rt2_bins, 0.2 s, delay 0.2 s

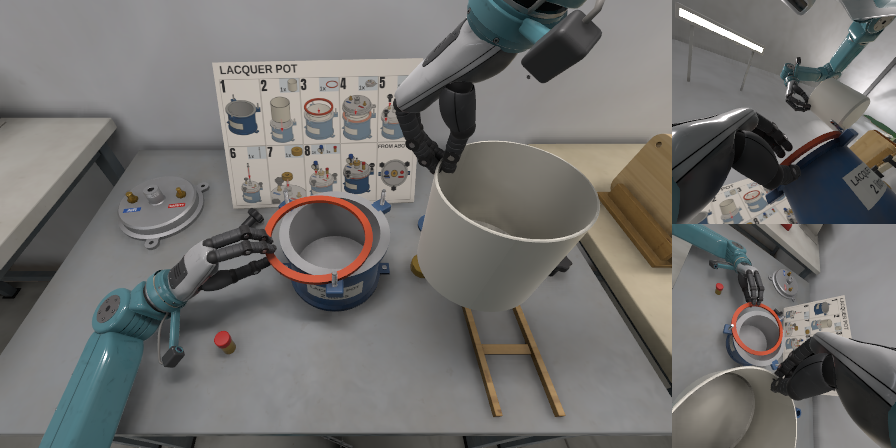R 448 -119 1068, -4 -35 -94, 59 75 -30, 0, tips 16 41 125, 21 53 125, 4 53 124. L 444 109 891, 40 -88 -26, -10 24 -97, 22, tips 15 -28 124, 21 -65 125, 4 -65 125. Base. Head 0 50. Camera 177 0 1282, 64 0 -77, 0 -100 0

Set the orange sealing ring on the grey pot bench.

0 128 128 128 128 128 128 255 128 128 128 128 128 128 128 128 128 128 128 129 128 128 128 203 128 126 128 128 129 128 128 130 128 128 128 128 128 128
